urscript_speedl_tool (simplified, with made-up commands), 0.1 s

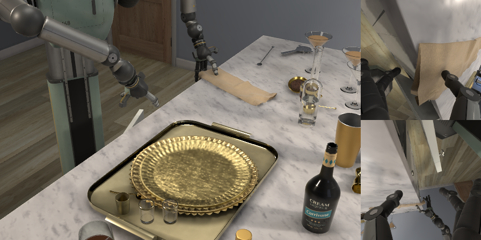R -133 806 1542, 28 78 55, -83 -9 55, 78, tips 0 -49 145, 23 103 129, 0 47 147, -23 102 129. L 149 879 1938, 32 78 -53, 40 -62 -67, 87, tips 0 54 145, 23 -103 129, 0 -51 147, -23 -103 129. Camera 861, 0 50 86, 100 0 0

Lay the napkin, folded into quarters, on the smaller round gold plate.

right: speedl(in_tool([0.000, 0.000, 0.000, 0.00, 0.00, 0.00]), a=5)
right: rq_move(95)
right: set_thumb([0.000, 0.000, 0.000])
right: set_index([0.000, 0.000, 0.000])
right: set_middle([0.000, 0.000, 0.000])
right: set_ring([0.000, 0.000, 0.000])
left: speedl(in_tool([-0.006, 0.026, -0.002, 0.03, -0.04, 0.02]), a=5)
left: rq_move(94)
left: set_thumb([0.000, -0.021, -0.001])
left: set_index([0.000, 0.000, 0.000])
left: set_middle([0.000, 0.027, 0.000])
left: set_ring([0.000, 0.000, 0.000])
